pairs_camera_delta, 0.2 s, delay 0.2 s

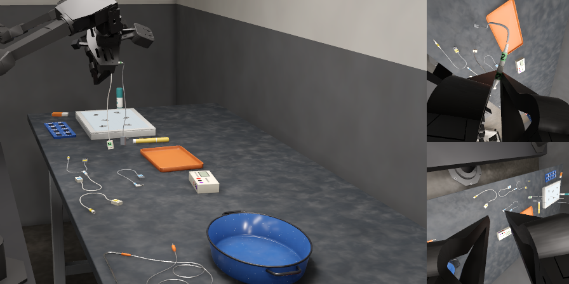R -268 -150 1638, -21 68 70, -28 -73 62, 24. L -301 -248 2157, 32 95 0, 86 -29 -42, 7. Camera 649, 2 -96 -26

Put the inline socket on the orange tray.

R: position x=+0 y=+0 z=+0 grip=-1 | L: position x=+18 y=+42 z=+42 rotation rx=+3.4 ry=-11.2 rz=-2.1 grip=-4
